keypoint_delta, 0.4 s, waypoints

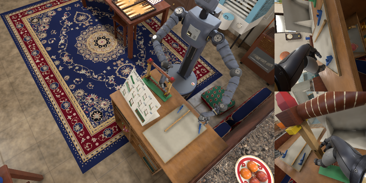R 334 1348 810, 54 58 -61, -75 0 -66, 31, tips 15 15 124, 15 78 126, 6 44 75, -10 40 66, -21 39 59. L 624 1441 518, -22 67 -71, 95 0 -30, 16, tips 15 -25 124, 15 -68 125, 7 -44 75, -10 -40 66, -21 -39 60. Base. Camera 1499, 4 87 50, 100 -4 0

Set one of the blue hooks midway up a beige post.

R500500501504499502497499496t500499500i500500500r500500500l500500500 L499538500496499501505499499t499500500i499500500m500500500r500500500l499500500 B500500500
